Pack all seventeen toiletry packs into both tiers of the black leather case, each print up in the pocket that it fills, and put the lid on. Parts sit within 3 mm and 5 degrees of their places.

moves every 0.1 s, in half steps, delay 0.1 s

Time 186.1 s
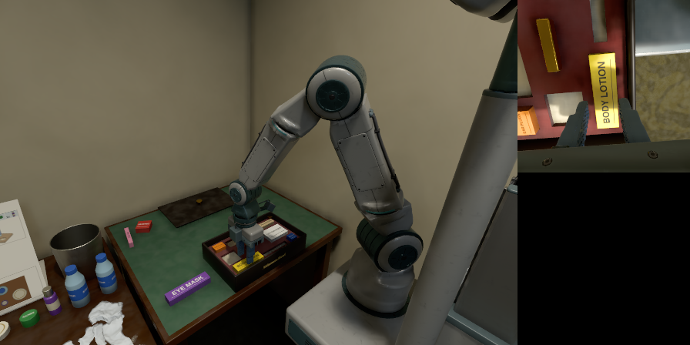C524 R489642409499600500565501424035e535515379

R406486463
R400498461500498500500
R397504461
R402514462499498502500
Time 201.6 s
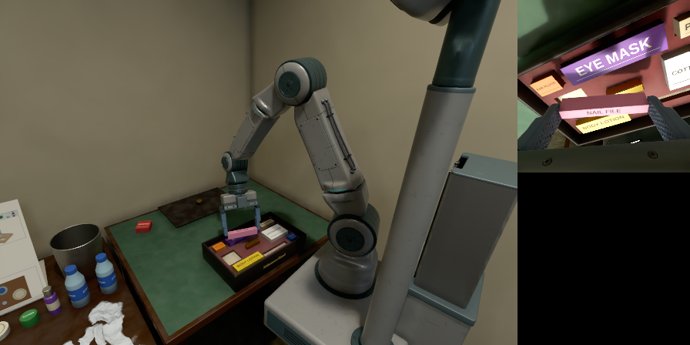C524 R492637433513594468591501540100e526515413

R600502488499462499500
R595504489500466500500
R573508491501474499500
R546510494500482497500
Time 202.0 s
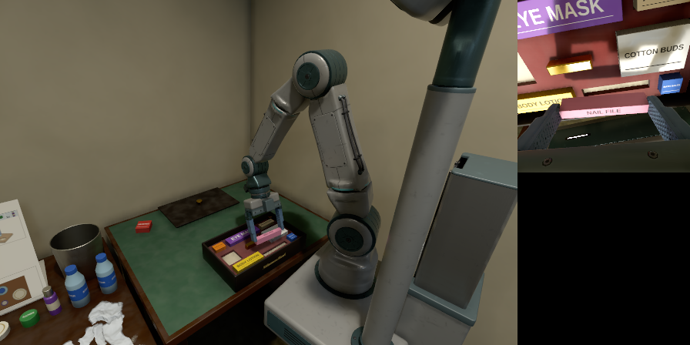C524 R511638430520594471580501560100e533512411

R521508497
R507504499500498500500
hold
hold
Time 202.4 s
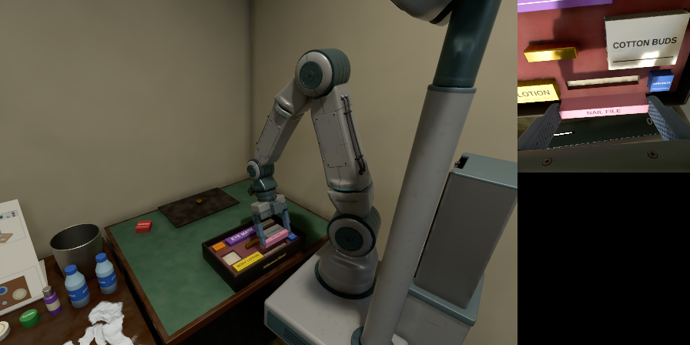C524 R515639430523593473576500565100e535511410

hold
hold
R499510501
R500522503
R500532503
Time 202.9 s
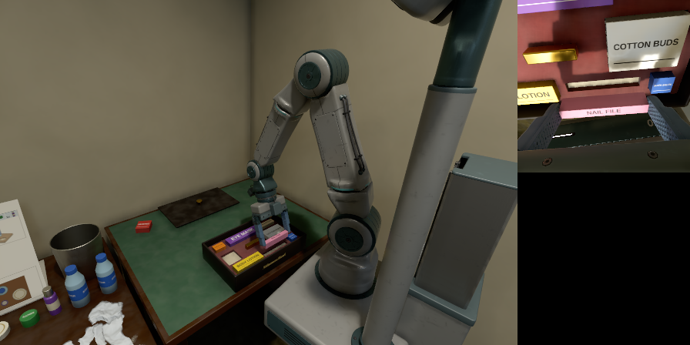C524 R515642430523593473576500565100e533512412

R500534500
R500526500
R500518500e480508505
R500514500
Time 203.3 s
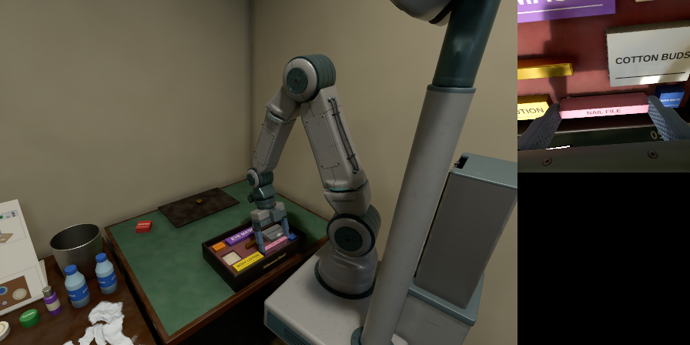C524 R515647430523593473576500565100e527515415

R499512501
hold
R500502500
hold
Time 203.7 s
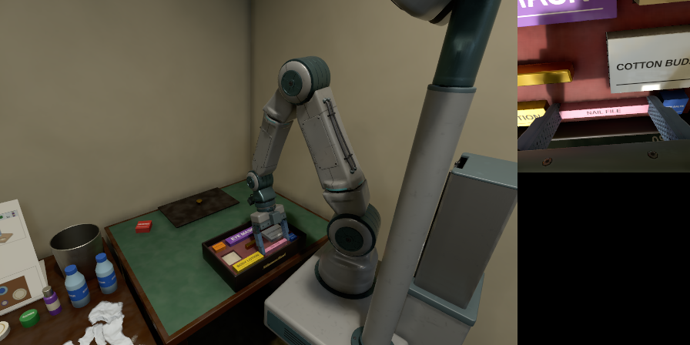C524 R515649430523593473576500565100e526515415

hold
R500500500500500500510
R500500500500500500505
hold
hold
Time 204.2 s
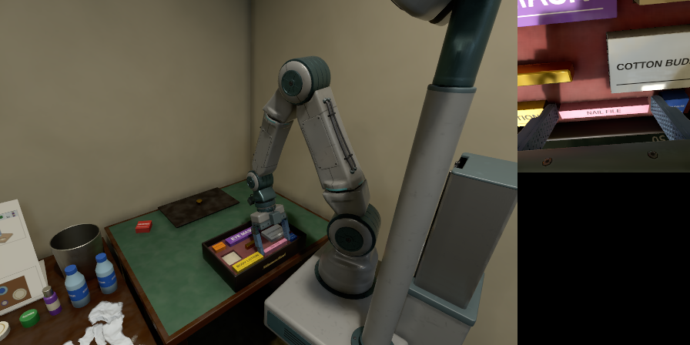C524 R514649430523593473576500565105e526515415

R499490501
R496472501500498500500
R477462507500494500500
R445462517500488500500
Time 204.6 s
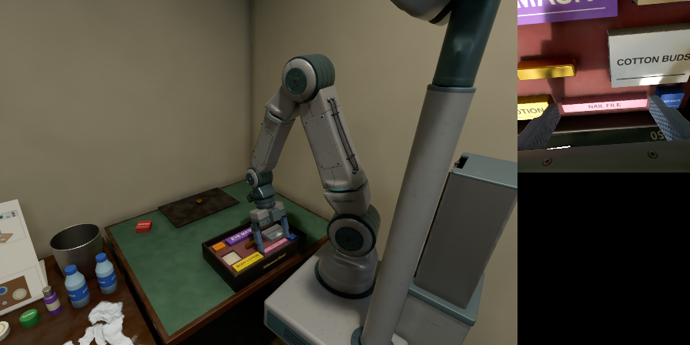C524 R514645430523594473576500566105e528514414

R418474526503482503500
R405488532508476509500
R401498534512476513494
R396502535513476515500
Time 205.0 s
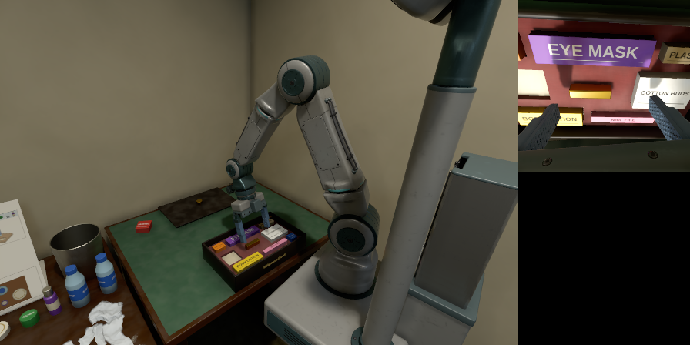C524 R496640436522595480565500576105e525515412

R395502533512476516488
R395502533509476516500
R395500533509476516493
R395500533511476517500
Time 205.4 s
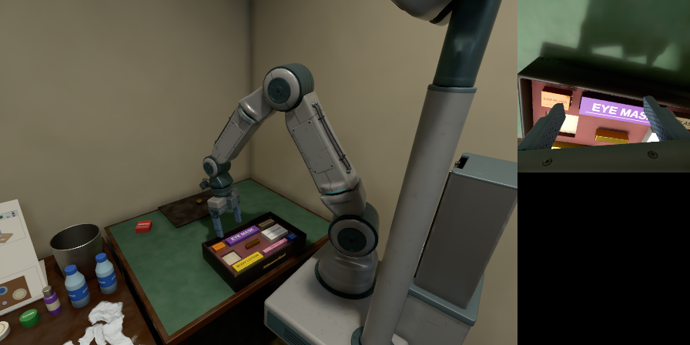C524 R470641444513599492548500588085e515521414

R395500533509476519494
R395500533508476520500
R395502533506476519493
R397502532506476519500
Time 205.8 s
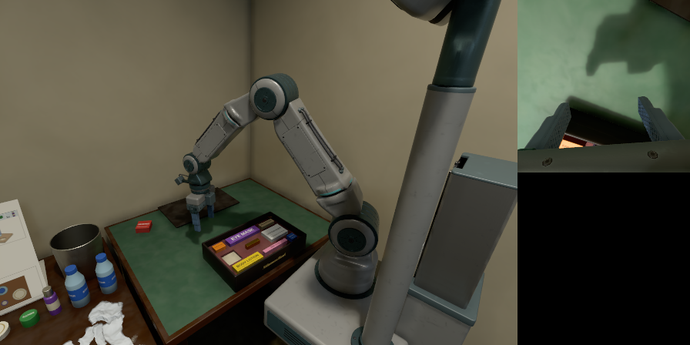C524 R447640451500600499531501595072e507527418

R394502532506476519493
R394502532505476520500
R394504532503476521494
R395504531503476521500
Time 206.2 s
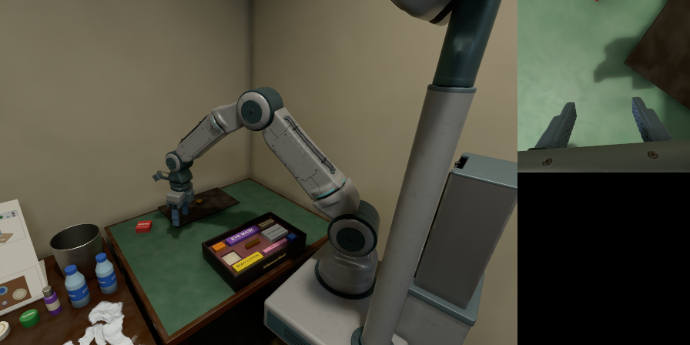C524 R424641457486599501513500599059e499536424

R395506531502476520500
R395510531501476518500
R398516528501478513500
R401522528501478507500
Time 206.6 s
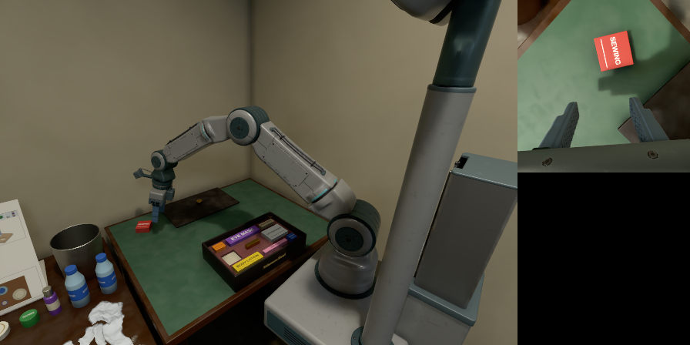C524 R404642463475597499498500600059e493546430

R421528520500482503500
R454536515500488503500
R480528508
hold
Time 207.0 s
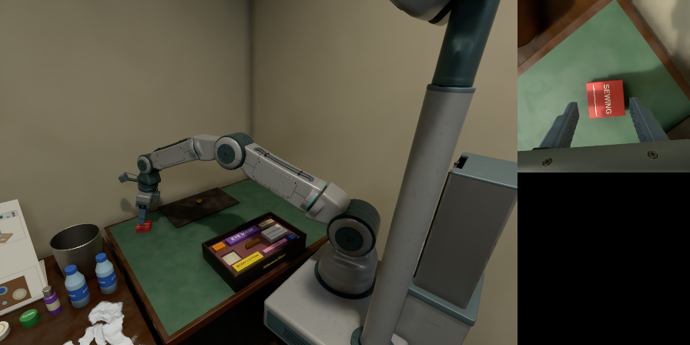C524 R390649467474596496486500599059e483568435

R497502500500500500500
R500500500
hold
hold
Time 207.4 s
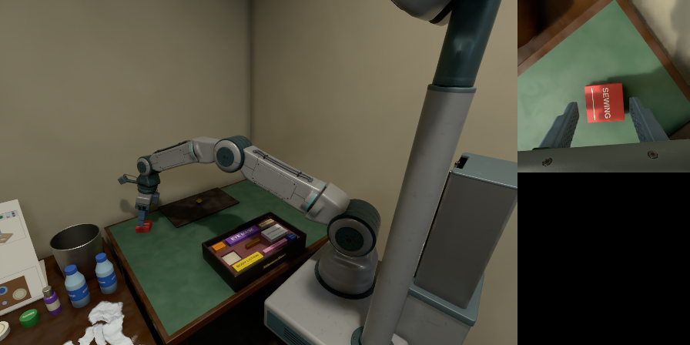C524 R389650467474596496486500599059e483569435

R500512500
R500526500
R500530500
R500526500
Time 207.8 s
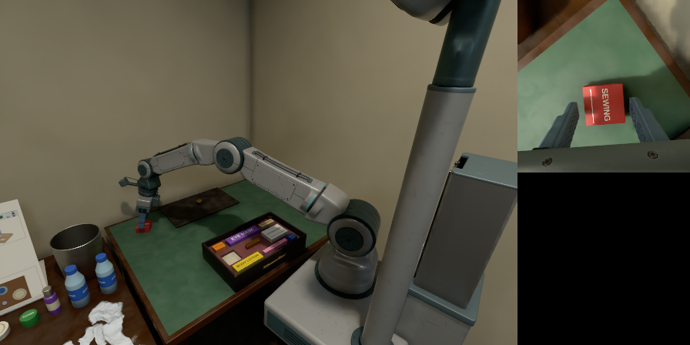C524 R389653467474596496486500599059e482570436

R500518500
R500510500
hold
hold
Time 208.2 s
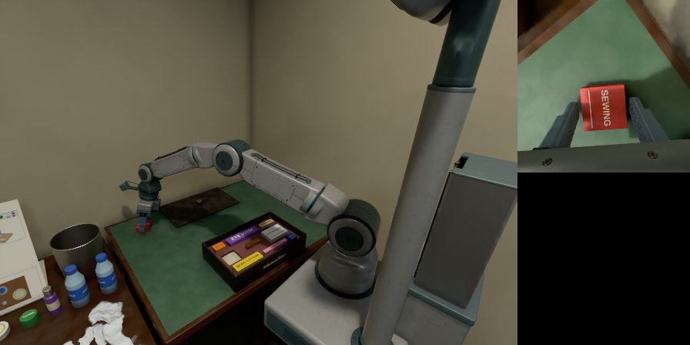C524 R389657467474596496486500599059e482572436

R500500500500500500482
hold
hold
hold
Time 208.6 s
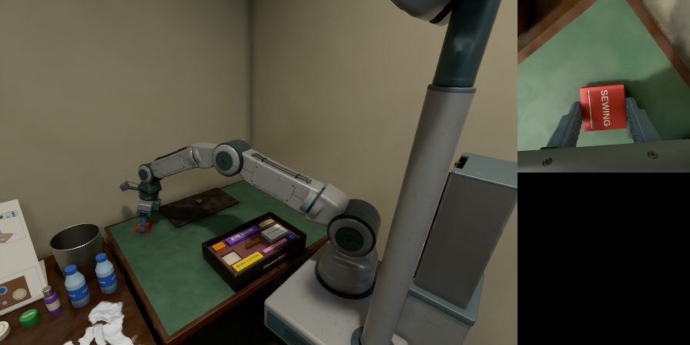C524 R389657467474596496486500599049e482572436

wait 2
R503480500
R509458498500498500500
R529438484500494500500
R554434470500490500500
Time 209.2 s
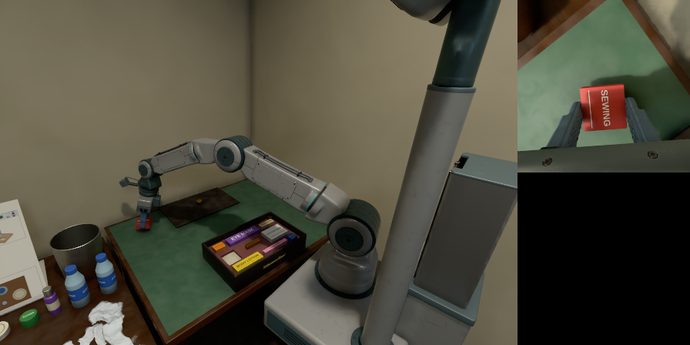C524 R392649465474596496484500599049e485564435

R574442459500488500500e555390480
R587458453499486499500
R593474450499484499500
R596482451499482499500
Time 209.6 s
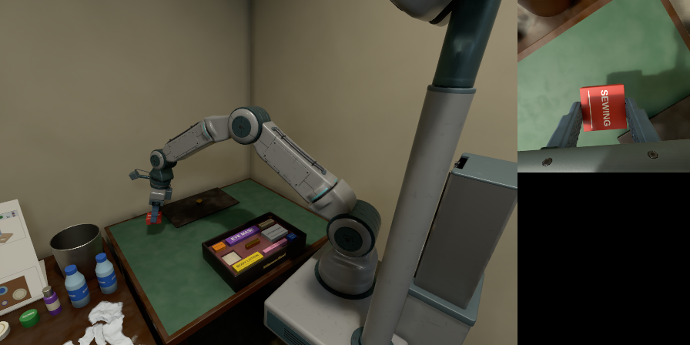C524 R407640457474596494476500597049e494546432

R596488448499482499500
R594492446499482499500
R596496448500482497500
R596498448501482499500
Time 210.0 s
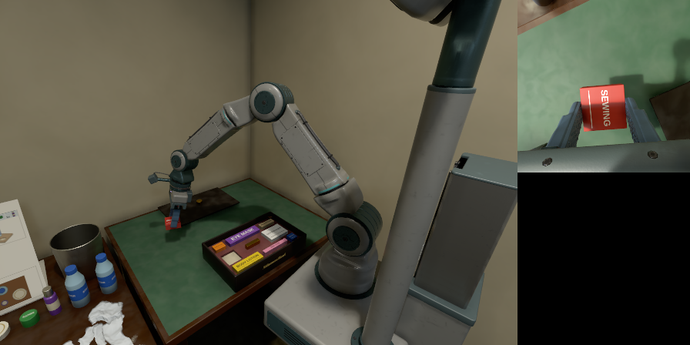C524 R428638446475596490463500593049e508531429

R596500448500482500500
R596500448499482499500
R594500449499484499500
R593500448499482499500
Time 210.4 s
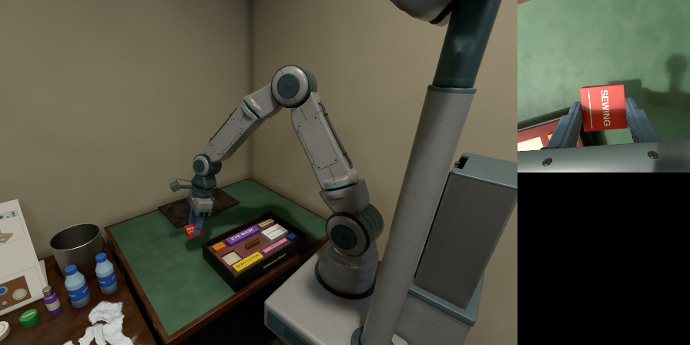C524 R451638433477596488450499587049e525519424

R596500448499482499500
R594502449499484499500
R590506450500484500500
R581510456500484500500
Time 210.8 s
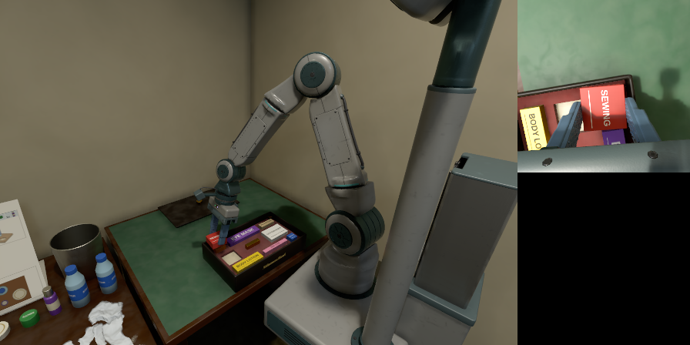C524 R469638424478596485441499581049e534514419

R554520470499490499500
R525526486499496499500
R507520496
hold
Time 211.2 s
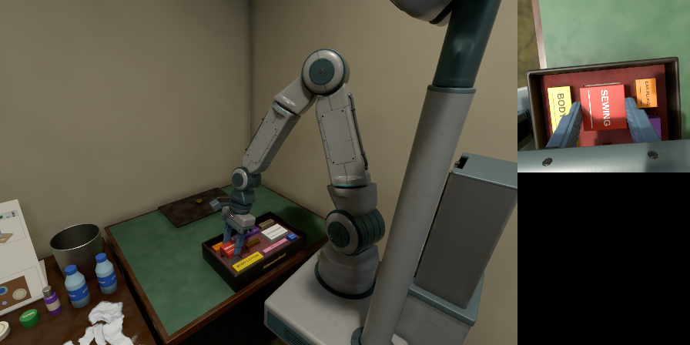C524 R479643418480596483436500577049e538512418

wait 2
R500500500
hold
R500506500
R500518500
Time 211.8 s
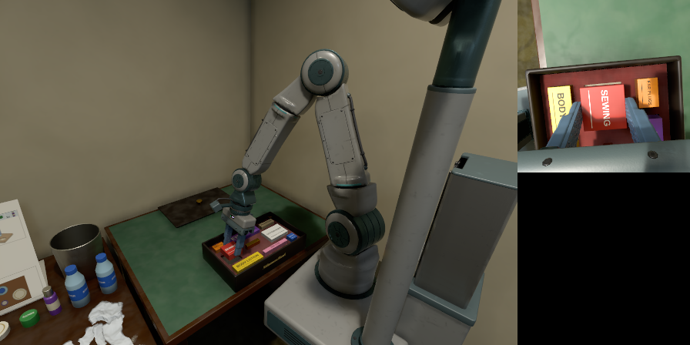C524 R479643418480596484436499577049e538512419

R500524500
R501522501
R501516501
R500514500
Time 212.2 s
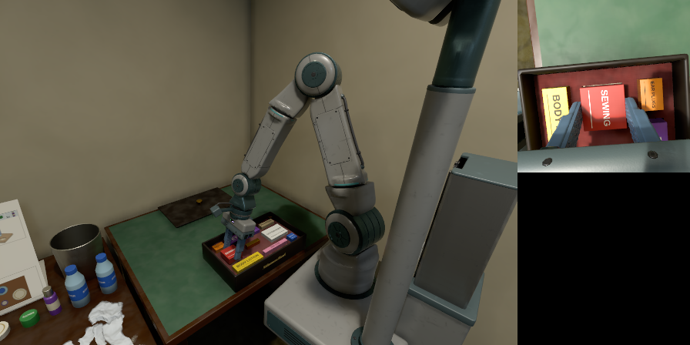C524 R479647418480596483436500577049e535515423

R500510500
hold
hold
hold
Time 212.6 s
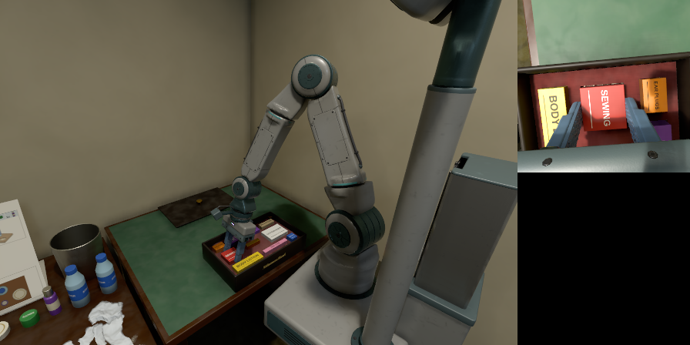C524 R479649418480596484436499577049e534515424

R500500500500500500510
R500500500500500500506
hold
hold
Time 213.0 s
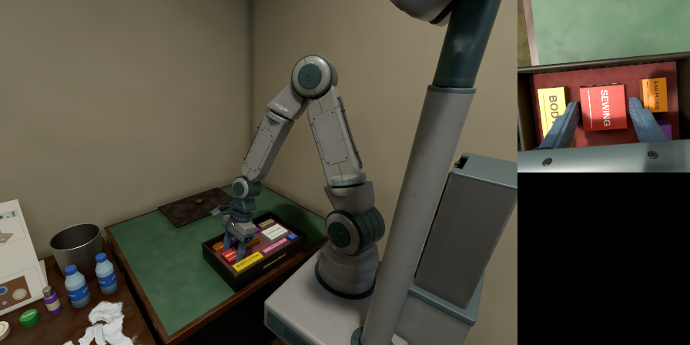C524 R479649418480596484436499577055e534515424

R500498500
R497482503
R495464510
R484460533
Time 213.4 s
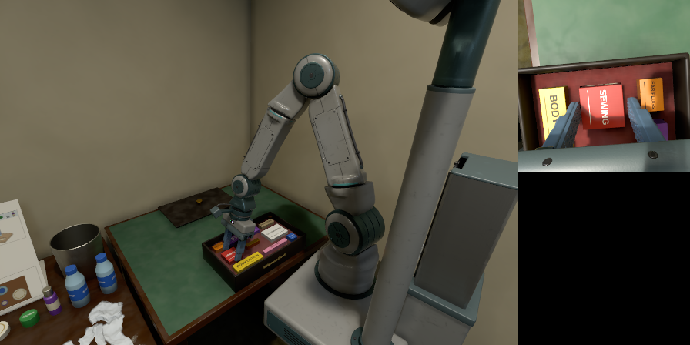C524 R479646419480596484436500577055e535515423

R470466560
R460480580502500496500
R458494590505500493496
R455502593507500493500
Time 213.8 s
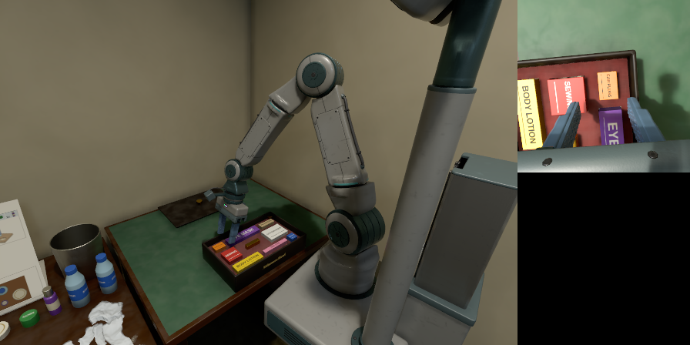C524 R471640435482597485436500577051e535515425

R456502594507500493500
R456500594507500493500
R453500594507500493492e455532530
R455500593507500493500
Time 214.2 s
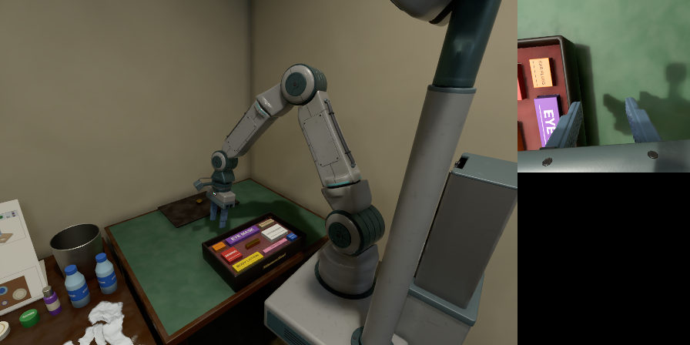C524 R461640456487599490436500576043e526522433

R455500593507500493500
R456500594507500493500
R456502594507500493492
R455502593507500493500
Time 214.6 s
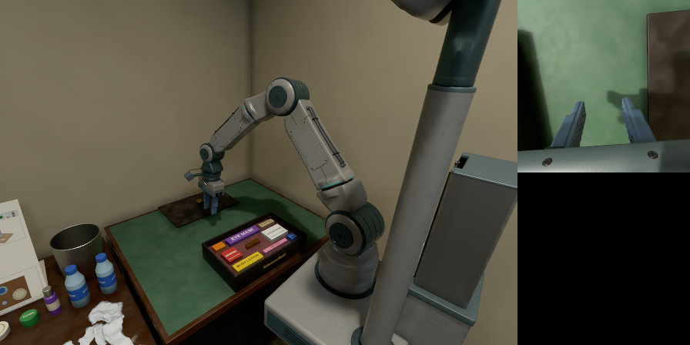C524 R451640476493600494435500576035e517532441

R455504593507500493500
R455506593507500493500
R456508594507500493500
R456512591
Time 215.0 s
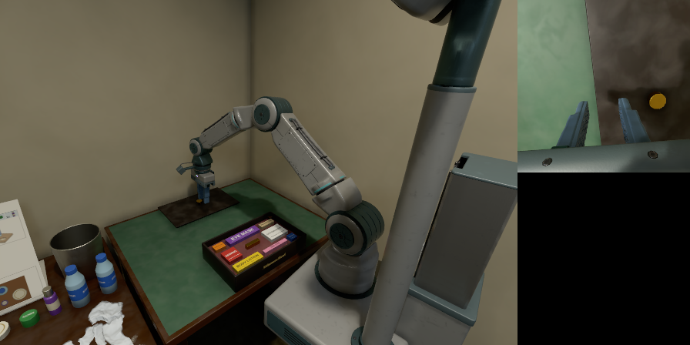C524 R443641494498600499435500576035e510542447

R457516583503500497500
R469522561
R481526533
R494516514
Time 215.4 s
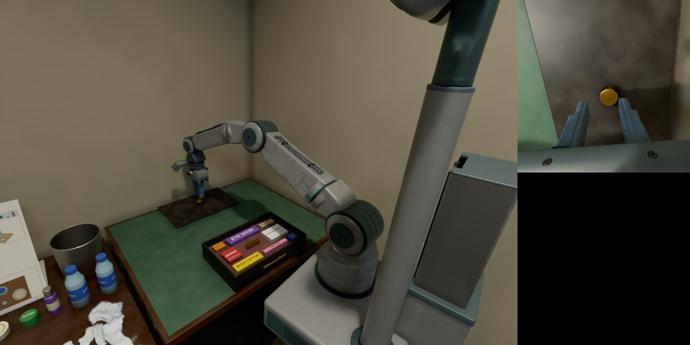C524 R435646509500600500435500576035e500564456

hold
hold
R500500500
R500504500
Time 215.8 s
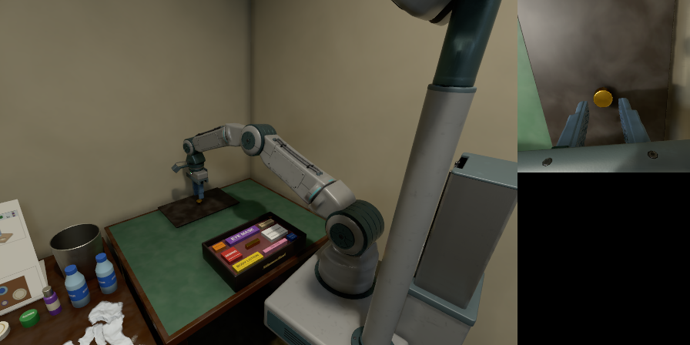C524 R434647510500600500435499576035e500564456

R501522499
R503540497
R501542499
R500528500
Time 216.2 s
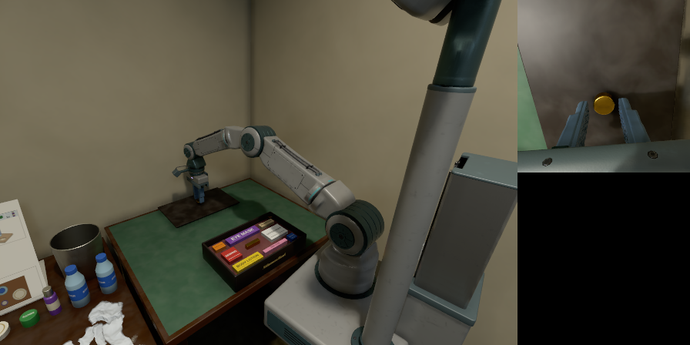C524 R435653509500600500435500576035e500566456

R500516500
R500510500
hold
hold
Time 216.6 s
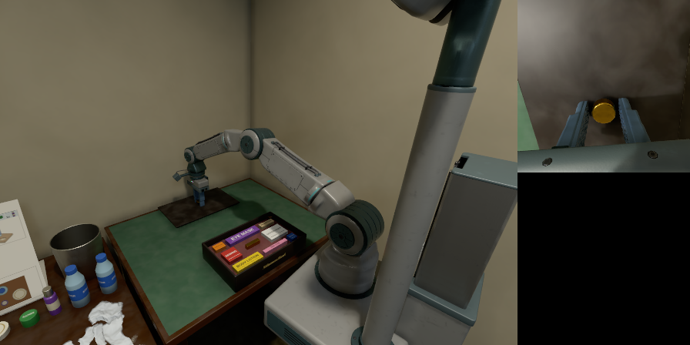C524 R435656510500600500435499576035e499568457

R500500500500500500479
hold
hold
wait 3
R501480499
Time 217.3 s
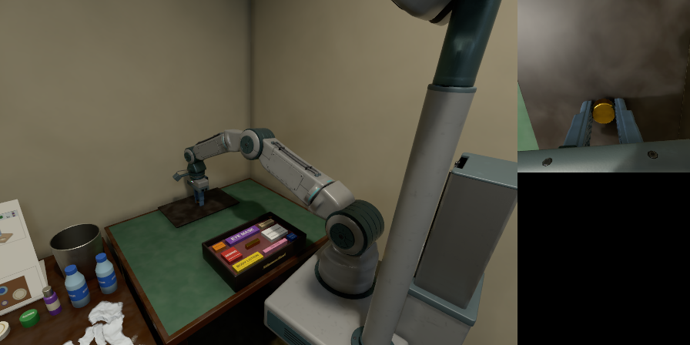C524 R435656510500600501435499576025e499568457

R503460494
R517436480
R533426462
R548432446
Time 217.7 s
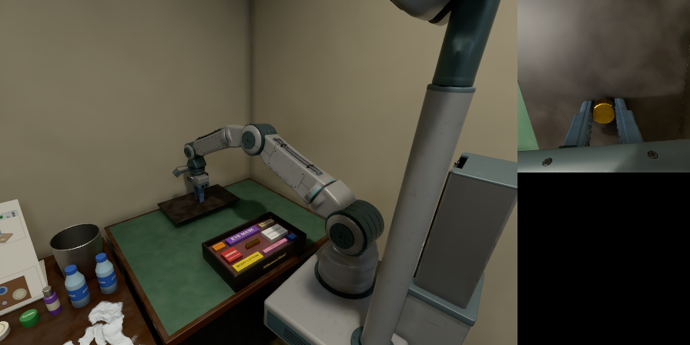C524 R436649508500600500435500576025e501561455

R558450433
R563466426
R564474422
R566482421
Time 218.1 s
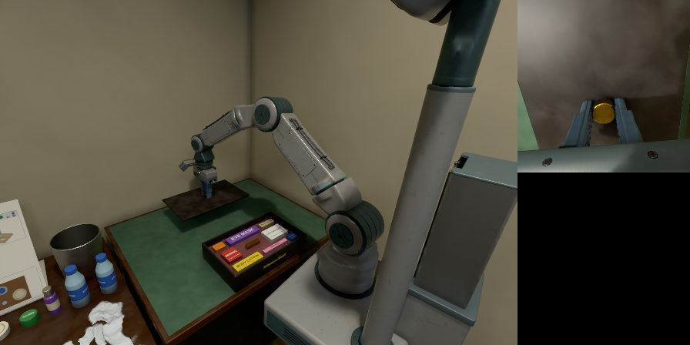C524 R450638492499600501435499576025e514536444

R567488422
R567492422
R567494420
R567496420
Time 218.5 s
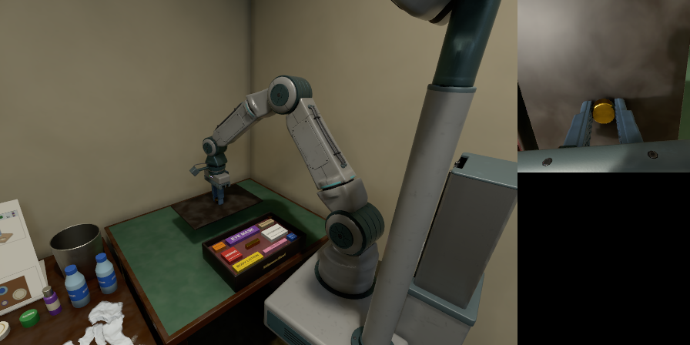C524 R464636475499600501435499576025e524523433

R566496421
R567498422
R566498421
R566498421
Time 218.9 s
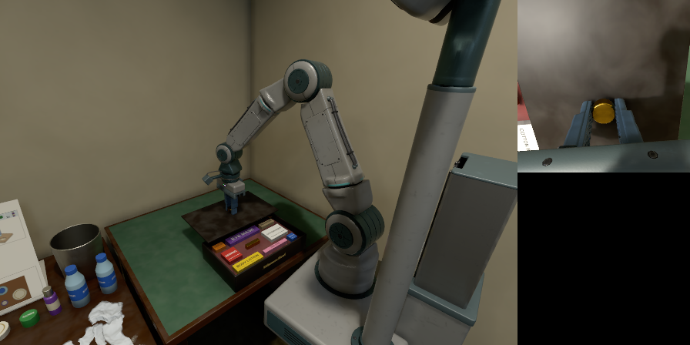C524 R479636458500600501435499576025e534514422

R566500421
R566500424
R561502431
R545506448
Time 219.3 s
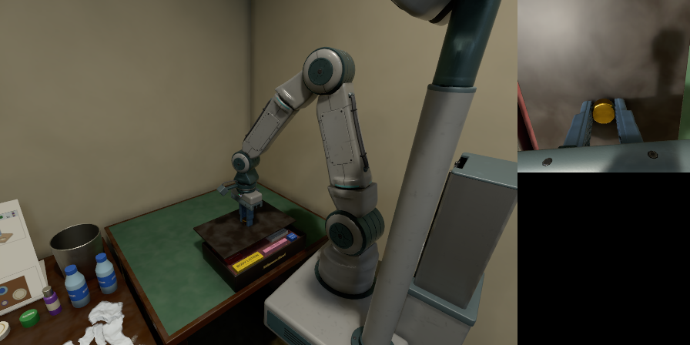C524 R493636441500600501435499576025e543509410

R526510469
R512508486
hold
hold
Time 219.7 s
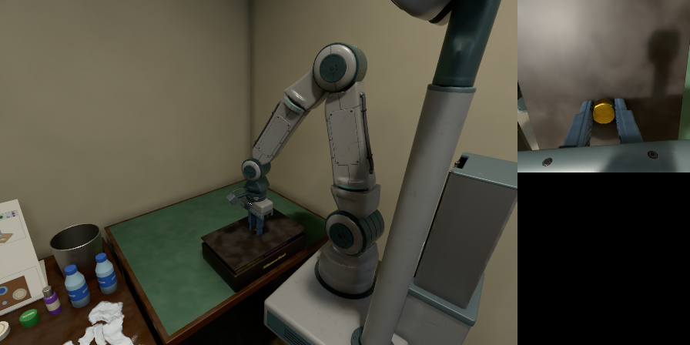C524 R498638435500600501435499576025e544508409

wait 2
R500498500
R500502500
R499508499501500501500
R500510500
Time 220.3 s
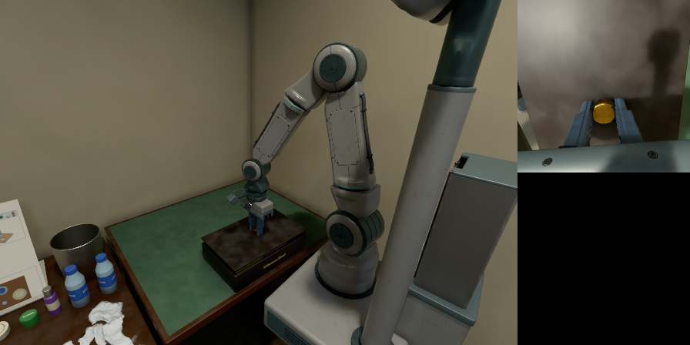C524 R498638435500600501435499576025e544508409

R500508500
R500508500
R500508500
R500508500
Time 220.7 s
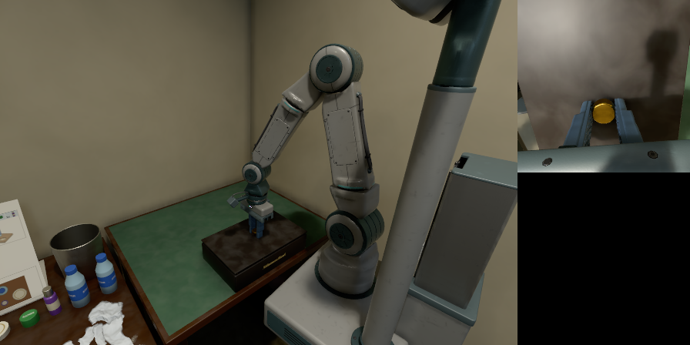C524 R498641435499600501435499576025e542509411

R500506500
hold
hold
hold
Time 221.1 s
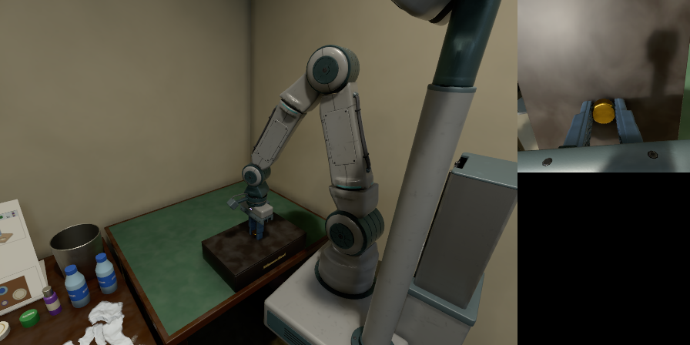C524 R498642435499600501435499576025e541510412

hold
R500502500
hold
hold
R500498500
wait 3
R500500500500500500510
R500500500500500500509
hold
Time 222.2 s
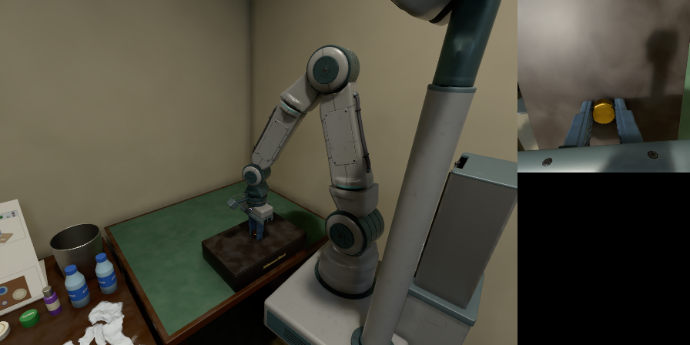C524 R498642435500600501435499576035e541510412

hold
R500494500
R500480500
R500458500
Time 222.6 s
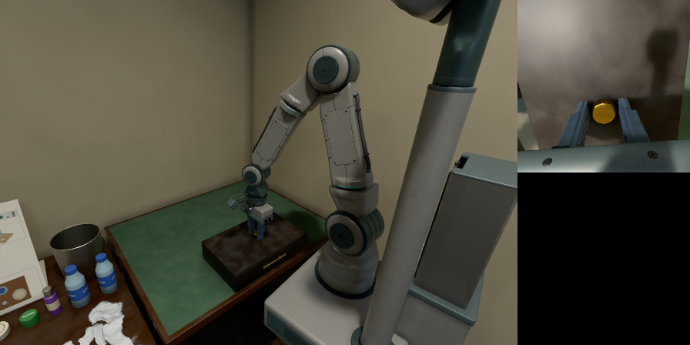C524 R498641435500600501435499576034e542509410

R497432503
R494412505500500500536
R487406509
R477418516
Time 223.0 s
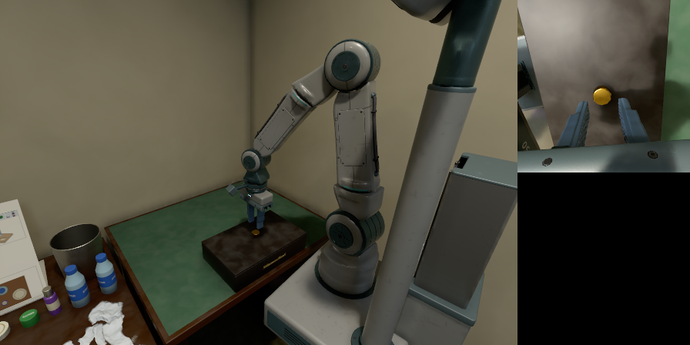C524 R497625436499600501435499576054e552506399

R462444527
R455470530
R456490529
R468500521
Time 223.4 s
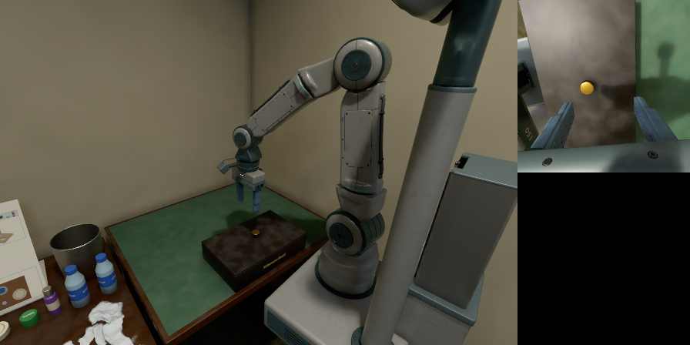C524 R490615440499600501435499576070e552506400

R484502512499500501500
hold
hold
hold
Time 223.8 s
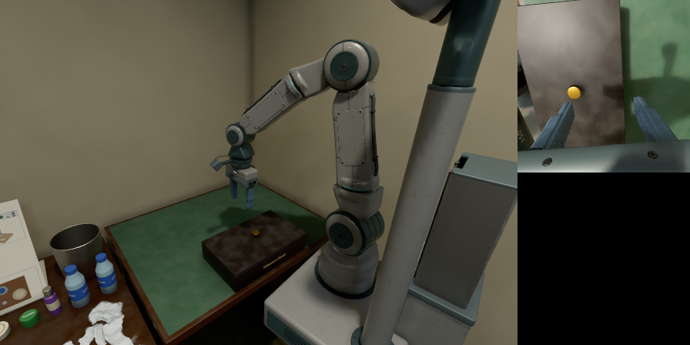C524 R486615443499600500435499576070e548507404

hold
hold
R500498500
hold
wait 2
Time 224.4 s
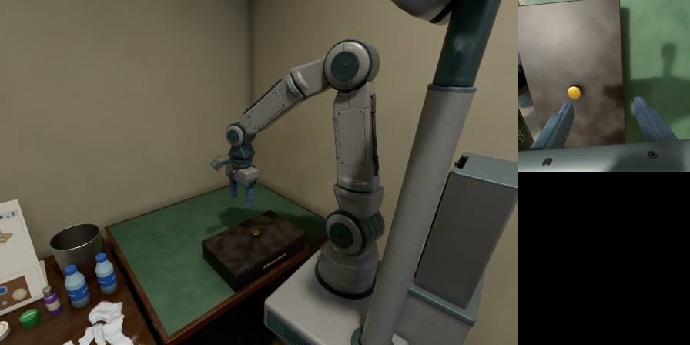C524 R486614443499600500435499576070e548507404

hold
hold
hold
hold
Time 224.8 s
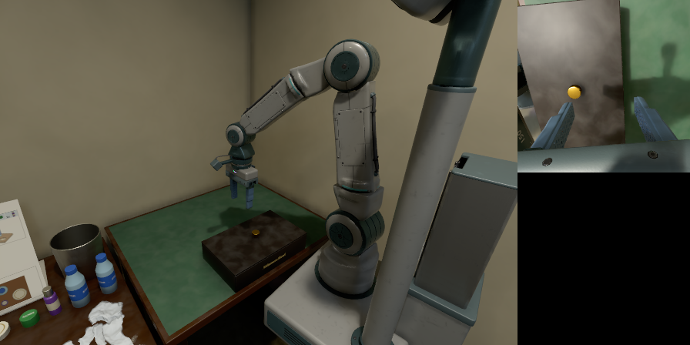C524 R486614443499600500435499576070e548507404

hold
hold
hold
hold
